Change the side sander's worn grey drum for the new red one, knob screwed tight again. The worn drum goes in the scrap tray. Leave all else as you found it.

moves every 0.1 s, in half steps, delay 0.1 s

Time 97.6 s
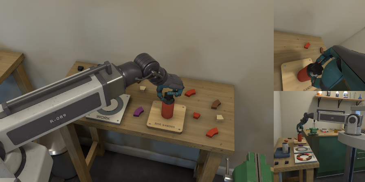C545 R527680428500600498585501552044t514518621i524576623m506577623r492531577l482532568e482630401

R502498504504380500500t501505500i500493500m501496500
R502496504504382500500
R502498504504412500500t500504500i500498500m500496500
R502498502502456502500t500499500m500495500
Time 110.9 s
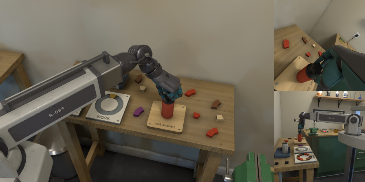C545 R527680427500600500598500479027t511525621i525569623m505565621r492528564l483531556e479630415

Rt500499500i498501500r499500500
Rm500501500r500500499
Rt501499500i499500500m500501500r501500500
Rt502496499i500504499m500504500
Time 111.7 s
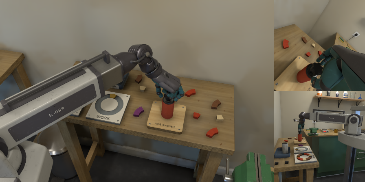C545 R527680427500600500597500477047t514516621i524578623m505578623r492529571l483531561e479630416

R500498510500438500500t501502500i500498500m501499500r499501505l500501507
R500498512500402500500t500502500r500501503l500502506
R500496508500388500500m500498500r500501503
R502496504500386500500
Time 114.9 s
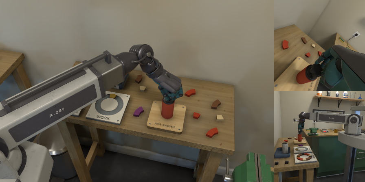C545 R528680428500600501596500473006t494542614i525564622m506563621r492529564l483531557e479630416

R490496514498552502500t522508498i497490497m500491496
R490496514498552502500t521505500
R492498514498554502500t520501501m499491496
R494500516498544500500t518502501i497486496m499487495
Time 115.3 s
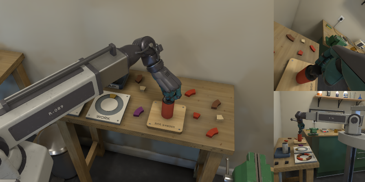C545 R528680427500600500579500439000t498551611i524565622m507565622r492529564l483531557e483630425

R494500518500524500500t518503500i497486496m499486494
Rt517503500i497485495
Rt517507499i497483496m499483494
Rt517505500i497480495m499482494
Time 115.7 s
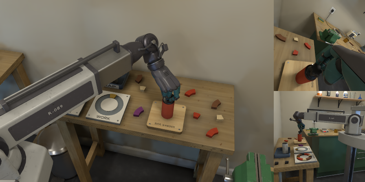C545 R527680427501600500569500428000t499554610i523564622m506563621r492529564l483531557e486630429

R498500504500500500500m499483494
hold
Rt515507498i497480493m500482492
hold
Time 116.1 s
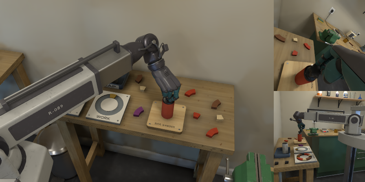C545 R528680426501600500569499427000t502554611i523561623m505559622r492529564l483531557e486630429

R498500502500500500500i498480493
hold
Rt513509497m498482492
Rt513509496m497483492
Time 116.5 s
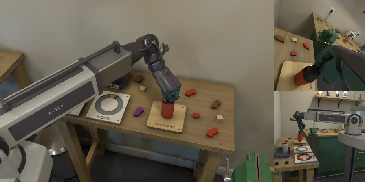C545 R528679425501600500569499427000t505553612i526558622m507558623r492529564l483531557e486630428

R498500502500500500500t513509495
hold
Rt513511494i494483493m505482491
hold
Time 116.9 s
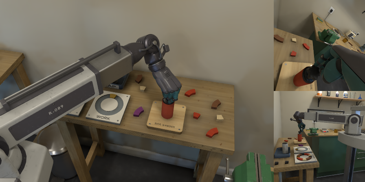C545 R528680425501600499568499427000t506553613i525556621m500558623r492529564l483531557e486630428

hold
Rt509503498i501489496m498488494r500500501l500500502
Rt506484505i504503501m498503499r499501507l500500509
Rt505467508i502516502m499517501l500500510
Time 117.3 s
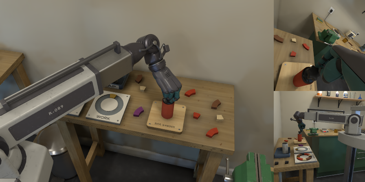C545 R528679424501600499568499427000t509553612i522556621m506560624r492529567l483531559e486630427

Rt505463509i502521502m500518501r499502510l500501507
Rt506458509m500514500r500502507
Rt509455509m500505499r500501503l500501502
Rt508452509r500500502l500501505
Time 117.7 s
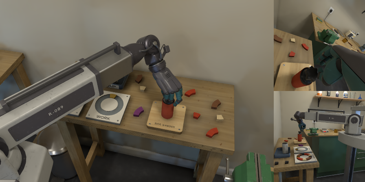C545 R529679423501600499568498427018t509544613i524576623m506577624r491531577l483532566e486630427

Rt514450508r500500501
Rt513448506m500499500
Rt520447504
Rt519449503m500499499
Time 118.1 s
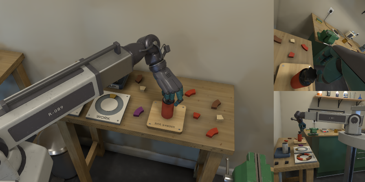C545 R529678422502600499568498427023t507539616i524577623m506577624r491531579l482532570e487629427

Rt521453503
Rt521456503
Rt521459503
Rt522462503
Rt525465503
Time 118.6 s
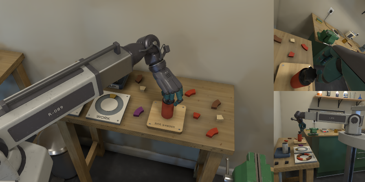C545 R528678422501600499569498427022t508540615i524577623m506576623r491531579l482532570e486629427

Rt522465504
Rt522464504
Rt523464504
Rt523464505
hold
Rt524465505
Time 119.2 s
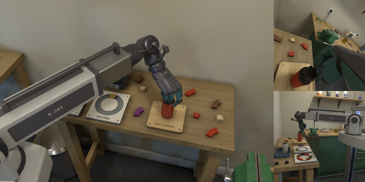C545 R528679422501600499569498427022t510540613i524577623m506576623r491531579l482532570e486630426

Rt525465505
hold
Rt526465504
hold
Rt526465504
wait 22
R499502526502496500500
R497504536502458502500
R495506548502412504500
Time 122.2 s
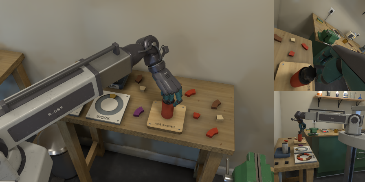C545 R528679422501600499572499430022t510540612i524577623m506576623r491531579l482532570e486630426

R493506548502386502500
R491506540504378500500t527464506
R489506532504380500500t529467505
R496508518502384498500t527481501
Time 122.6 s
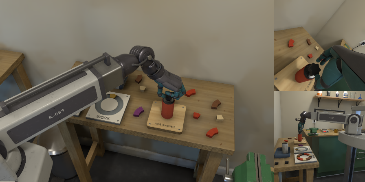C545 R527679428499600499600501506047t522515618i524577623m506576623r491531579l482532570e480629412

R502498498504384498500t493505503
R502496494504384500500t486509504i500497500
R502498500504384500500t484497503i500494500m500497500
R500498504504382500500t491496501i500491500m500493500
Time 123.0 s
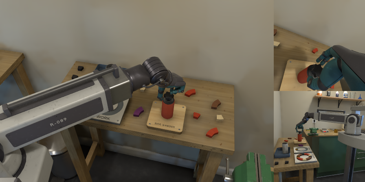C545 R527680429500600498563501578047t522514621i524575623m506576623r491531579l482532570e488630397

R500498504504406500500t495500500i500490500m500490500
R502498502502452500500t498507500m500489500
R500500502500484502500t499510500i500494499m500495500
R498500500t500510500i500498500m500501500
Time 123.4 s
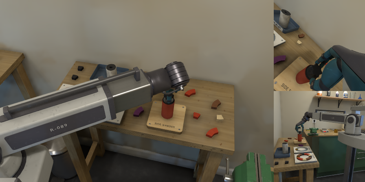C545 R528680429501600500514500599038t515514622i524566623m506566623r491531579l482532570e503630393

R498500500500512500500t500511500m500501500
R498500500500534500500t500501500i499497500m500498500
R498500502500546500500t501516496i498486497m500487496r500499497l500500499
R498500502500550500500t505532488i496478494m499478491r500499496l501499496
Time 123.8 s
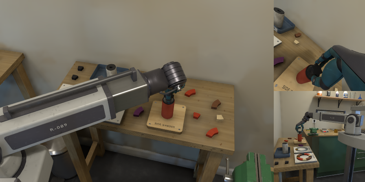C545 R528680429500600500529500596032t514520622i524566623m506567624r491531579l482532570e501630393

R498500500500552500500t507543480i496474491m499475487r500499496
R498500500500552500500t510542480r500499496l502499496
R498500502500552500500t513543479i494473490m501476488r500499496l501499496
R496498504498552498500i490473490r500499496l501499496
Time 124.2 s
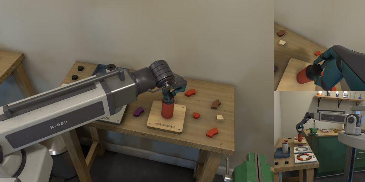C545 R528680429499600501562500579023t508524621i530562623m502562622r492530574l483531565e492630394

R498498502498552498500t517537484i492477492m503481491r500499496l501499496
R498500500498552500500t521539482i495474491m502478489r500499496l501500497
R496500500498554500500t523535485i495478492m500480491r500499496l500500497
R494500500498554500500t526529489i496481494m497483493r500499496
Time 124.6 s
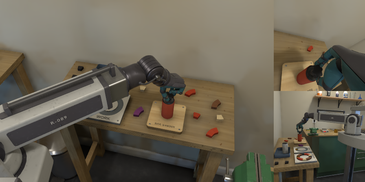C545 R528680429500600501586500552024t500524620i524563623m509563623r492529570l484530560e485630399

R492498498498554500500t526523493i497484495m497487494r500499496l500500498
R492498500498556500500t525517496i496486496m498488495r500500496l500501499
R492500500498556502500t523511498i495489497m498490496l500501499
R492498504498556502500t517507500i496491498m499491497
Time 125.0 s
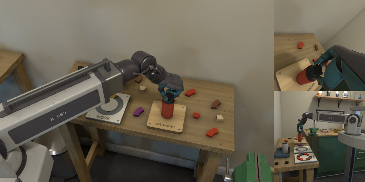C545 R529680428501600501598499518022t499527619i525563623m507564623r492528566l483531557e480630405

R490498512498554500500t515514497i497487497m499489496r500501498l501500501
R490498514498554500500t516524491i497480494m499486493l501500502
R490498512498554502500t518526490i496478493m499483492l501500501
R492498512500554502500t519523491i496479493m499483492
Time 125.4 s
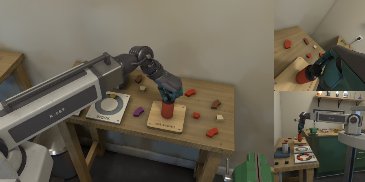C545 R528680427501600500598499480014t497533617i525563623m506561622r492529565l483531557e479630414

R492496512500554502500t520519494i496480494m499484493
R490496512498554502500t521514496i496483495m498486494r499500498
R490496512498554502500t522507500i496487496m499489495
R490496512498554504500t523499503i496491497m499491496
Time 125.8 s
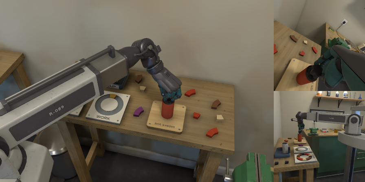C545 R528680427501600501584499446007t491540614i526561623m506563623r492529565l483531557e482630423

R490496514498542504500t524493505i496493498m500493497
Rt523489507i496493499m499494498
Rt521488506r500500498
Rt518497503i498489498m499491497l500500501
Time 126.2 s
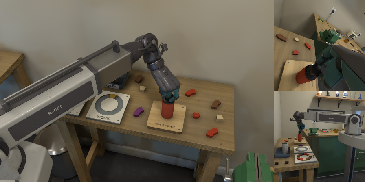C545 R527680427501600500570500428020t499531618i525567623m506566624r492529565l483531557e485630429

R500500502500500500500t515512497i497483496m500485494r500501499l500500502
Rt516522493i497478494m499480491
Rm499482492r500500498l501500501
Rl501500500
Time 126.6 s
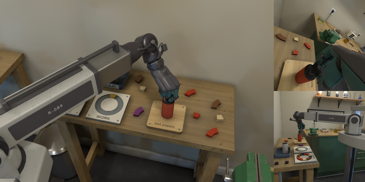C545 R527680426501600500570499428020t502529619i526565623m505562623r492529565l483531558e485630429

hold
hold
R500500502500500500500
hold
hold
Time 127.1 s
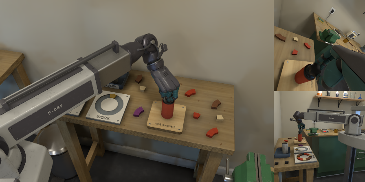C545 R527680426501600500569499428017t504529619i527564623m505557621r492529564l483531557e485630428

hold
R500500502
hold
hold
hold
